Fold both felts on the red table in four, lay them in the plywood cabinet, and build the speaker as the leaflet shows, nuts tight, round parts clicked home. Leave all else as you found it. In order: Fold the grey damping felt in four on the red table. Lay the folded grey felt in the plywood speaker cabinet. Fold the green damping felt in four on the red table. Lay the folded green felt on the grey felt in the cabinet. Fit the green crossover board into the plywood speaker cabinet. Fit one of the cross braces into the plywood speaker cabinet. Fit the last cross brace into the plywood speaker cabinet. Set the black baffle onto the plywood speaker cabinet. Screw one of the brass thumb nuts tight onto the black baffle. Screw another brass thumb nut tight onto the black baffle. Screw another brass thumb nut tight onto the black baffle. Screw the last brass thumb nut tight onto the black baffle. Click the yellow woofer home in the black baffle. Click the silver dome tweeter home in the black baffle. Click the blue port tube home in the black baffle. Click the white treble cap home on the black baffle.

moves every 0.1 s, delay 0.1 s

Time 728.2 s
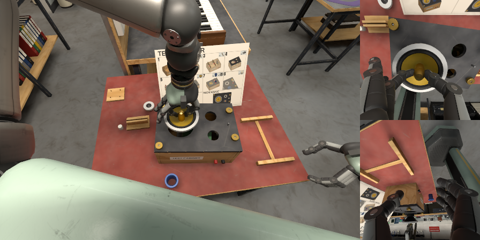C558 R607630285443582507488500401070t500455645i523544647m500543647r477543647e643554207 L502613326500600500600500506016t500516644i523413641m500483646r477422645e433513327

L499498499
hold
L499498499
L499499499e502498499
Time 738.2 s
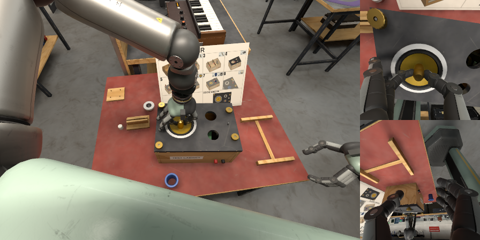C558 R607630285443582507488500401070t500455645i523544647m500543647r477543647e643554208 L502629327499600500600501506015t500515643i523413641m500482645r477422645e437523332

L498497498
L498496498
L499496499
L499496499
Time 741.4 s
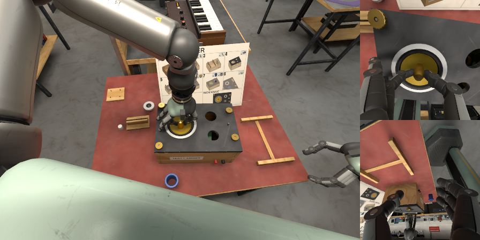C558 R607630285443582507488500401070t500455645i523544647m500543647r477543647e643554207 L502629326500600500600500505015t500515643i523413641m500482646r477422645e437522331

hold
L498500499
hold
hold
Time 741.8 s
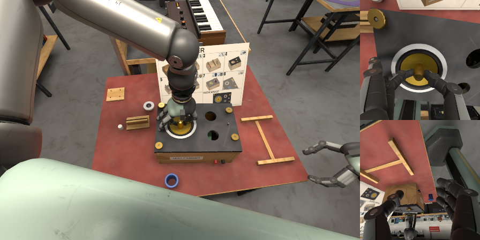C558 R607630285443582507488500401070t500455645i523544647m500543647r477543647e643554207 L502629326499600500600501505015t500515643i523413641m500482646r477422645e437522332

L499501499
L499502499
hold
hold
L499503499
L499504499
hold
L498504499
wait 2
L498506499
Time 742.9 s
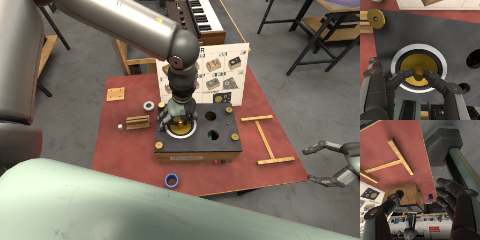C558 R607630285443582507488500401070t500455645i523544647m500543647r477543647e643554208 L502629327499600500600501506015t500515643i523413641m500482646r477422645e437523332

L498507499
hold
hold
L498508499
L498510499
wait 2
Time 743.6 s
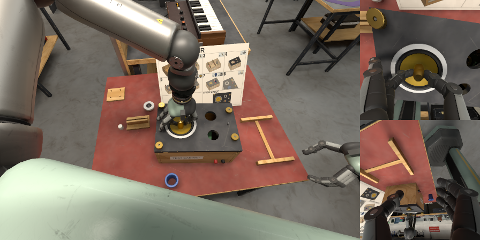C558 R607630285443582507488500401070t500455645i523544647m500543647r477543647e644554208 L502630327500600500600500506015t500515643i523413641m500481645r477422645e437523333

hold
L498510498
L498511498
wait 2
L498507498
L498504498
L498501498
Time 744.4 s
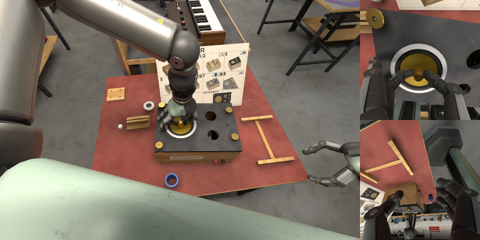C558 R607631285443582507488500401070t500455645i523544647m500543647r477543647e644554208 L502630327499600500600501506015t500515642i523413641m500481645r477422645e438523333

L498499498500500499500
L498498498
L498497498
hold
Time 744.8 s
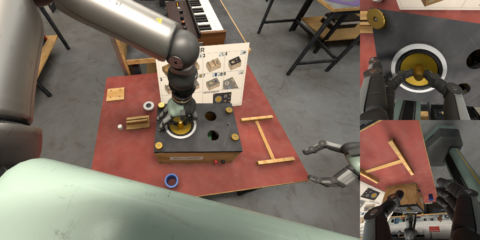C558 R607630285443582507488500401070t500455645i523544647m500543647r477543647e643554207 L502629326499600500600501506015t500515643i523413641m500482645r477422645e437523332

L499497499
hold
hold
L499496498
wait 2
L499497499t500479490i500499499m500534483
L499498499t500501500i500499500m500501500
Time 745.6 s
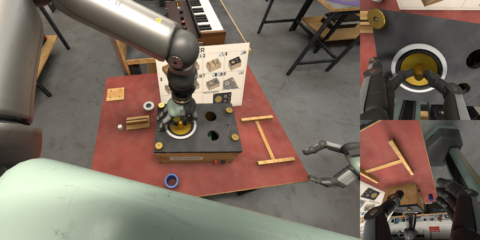C558 R607630285443582507488500401070t500455645i523544647m500543647r477543647e643554207 L502629326500600500600500506016t500515643i523413641m500482646r477422645e437523331

Lm500501500
Li500499499m500500499
Lt500500499m500500499
hold
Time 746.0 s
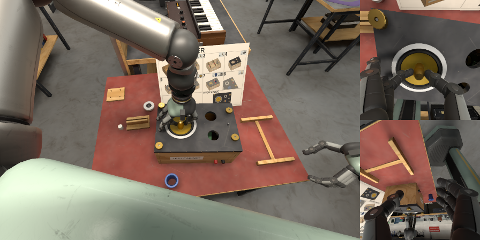C558 R607630285443582507488500401070t500455645i523544647m500543647r477543647e643554207 L502629327500600500600500506021t500518644i523413641m500479646r477422645e437523332

Lt500505500i500498499m500497500r500498499
Lt500508501i500492495m500495500r500488494
Lt500508501i500489492r500486492
Lt500505501i500492494m500498500r500486492
Li500493495r500487491
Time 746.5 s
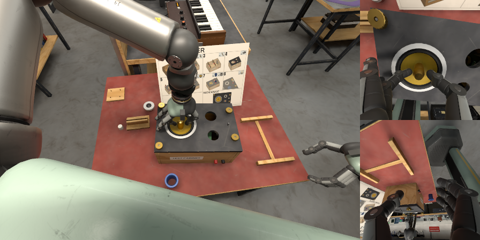C558 R607630285443582507488500401070t500455645i523544647m500543647r477543647e643554207 L502629327500600500600500506031t500524644i523407637m500475646r477413640e436523332

Li500494495r500490492
L499497499r500493494
L499492499i500497497
L499487499
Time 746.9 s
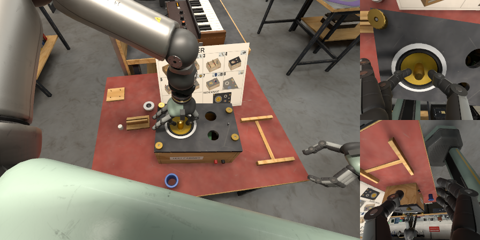C558 R607630285443582507488500401070t500455645i523544647m500543647r477543647e643554207 L502628326500600500600500506034t500526645i523399631m500474646r477400631e436522332

L499484499
L496482500i500497497e496487494
L492481503i500497497
L492485503
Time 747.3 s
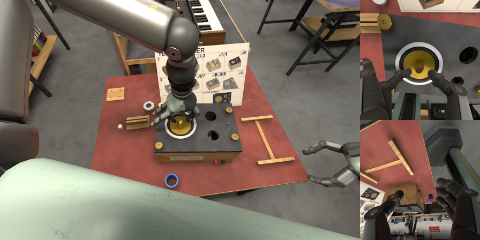C558 R607630285443582507488500401070t500455645i523544647m500543647r477543647e643554207 L501622327500600500600500505034t500526645i523401632m500474646r477398629e435518330

Li500497498
hold
Li500497497
hold
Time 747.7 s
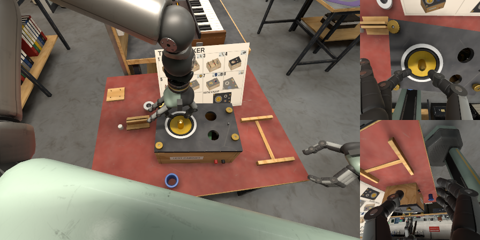C558 R607630285443582507488500401070t500455645i523544647m500543647r477543647e644554207 L500618328500600500600500506034t500526645i523399631m500474646r477398629e432516328

Lt500503501i500501500m500498501r500501501
Lt500515504i500507506m500486504r500507506
Lt500528505i500517512m500474504r500518512
Lt500539501i500523514m500461500r500524514
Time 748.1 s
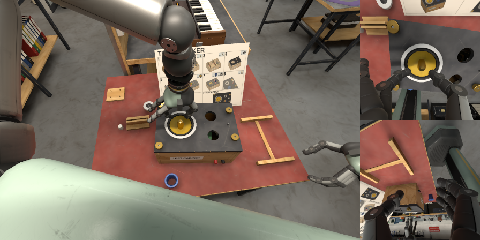C558 R607630285443582507488500401070t500455645i523544647m500543647r477543647e643554207 L500618327500600500600500506042t500530646i523400631m500470648r477400631e432516328

Lt500535497i500521511m500465496r500521511
Li500513506m500477496
Lt500514496
hold
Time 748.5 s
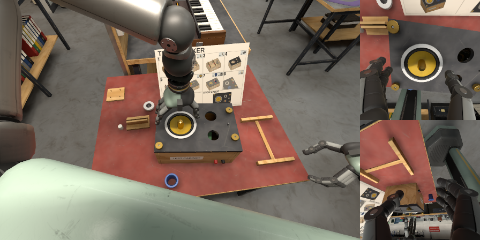C558 R607630285443582507488500401070t500455645i523544647m500543647r477543647e643554207 L500618328500600500600500506121t500568647i523424645m500430648r477424645e432516328

hold
L493499503500496500500t500494499i500504500m500503500r500504500
L486498508500491500500t500489500i500507500m500506500r500507500
L479498513500486500500t500489500i500509500m500509500r500509500
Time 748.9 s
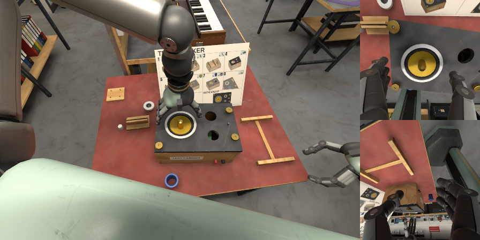C558 R607630285443582507488500401070t500455645i523544647m500543647r477543647e643554207 L499618328500600500600500508126t500573645i523427646m500427647r477427646e431516328

L474499516500483500500t500491500i500510500m500510500r500510500
L473499518500482500500t500493500i500510500m500510500r500510500
L474498518501481500500i500510500m500510500r500510500
L476499518501481500500t500496499i500511500m500510499r500511500
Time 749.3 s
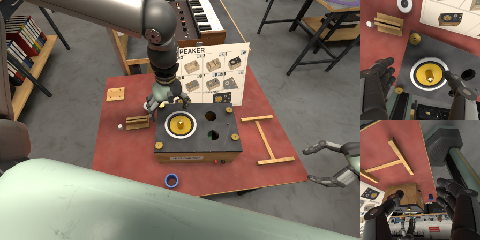C558 R607630285443582507488500401070t500455645i523544647m500543647r477543647e644554207 L489618335500600500595500531103t500560646i523440647m500439647r477440647e421518327

L477499517500482500500t500495499i500511500m500511499r500511500
L479499518500482500500t500494499i500511500m500511500r500511500e487502496
L480500518500481500500t500493500i500505500m500505500r500505500
L481501519500481501500t500492500i500504500m500505500r500504500
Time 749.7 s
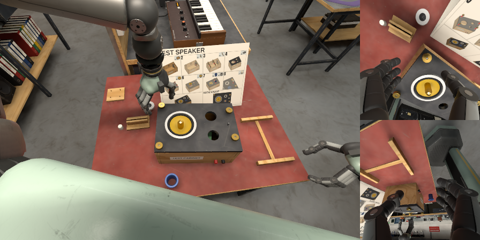C558 R608630285443582507488500401070t500455645i523544647m500543647r477543647e644554207 L480617343500600500582500557085t500555645i523453647m500452646r477453647e413520325

L482502519501482501500t500497500i500501500m500501500r500501500
L482504521501481500500t500496500i500505500m500505500r500505500
L481508522500481500500t500501500i500501500m500502500r500501500
L481513523500481500500t500497500m500501500r500501500
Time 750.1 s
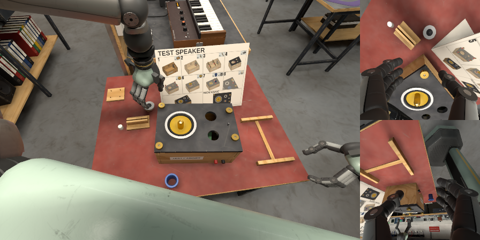C558 R608630285443582507488500401070t500455645i523544647m500543647r477543647e644554207 L472619352500600500563500578076t500549645i523456647m500456646r477456647e409522324

L483516523501482500500t500497500i500501500m500501500r500501500
L485518522501482500500t500486499i500507500m500506500r500506500
L487520520501481500500t500499500i500499500m500499500r500499500
L489522517501481500500t500498500i500499500m500499500r500499500
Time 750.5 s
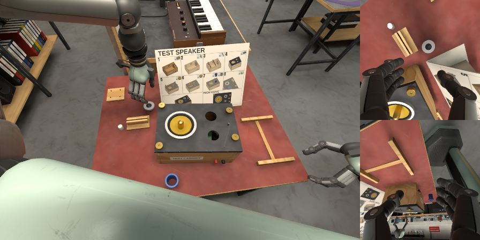C558 R608630285443582507488500401070t500455645i523544647m500543647r477543647e644554207 L465626363500600500538500592068t500545645i523459647m500459646r477459647e407528325

L493523514500482500500t500503500i500497500m500497500r500497500e506512506
L496525511500485500500
L498528508501487500500t500501500
L498534506501489500500i500499500
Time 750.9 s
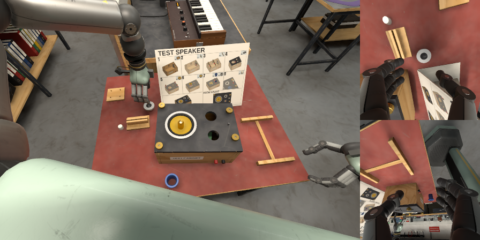C558 R608630285443582507488500401070t500455645i523544647m500543647r477543647e644554207 L462636370500600499512501599069t500544645i523458647m500458646r477458647e410534328

L499539505501490500500
L499534502501492500500
L499525500500494500500
L499513500
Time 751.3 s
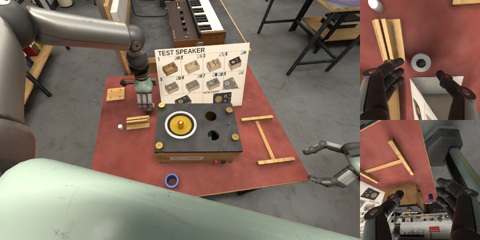C558 R608630285443582507488500401070t500455645i523544647m500543647r477543647e644554207 L462652372499600500497500600069t500544645i523457647m500458646r477458647e412543331

L499503499
hold
hold
L498501500
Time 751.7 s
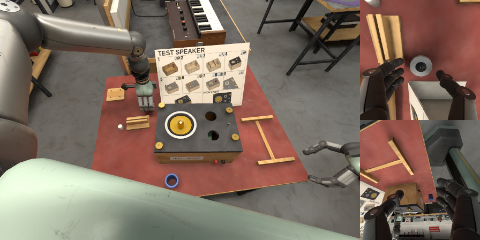C558 R608630285443582507488500401070t500455645i523544647m500543647r477543647e644554207 L461655372499600500495500600069t500544645i523457647m500458646r477458647e413545331

L498504500
L497506500
L497508500
L498509500
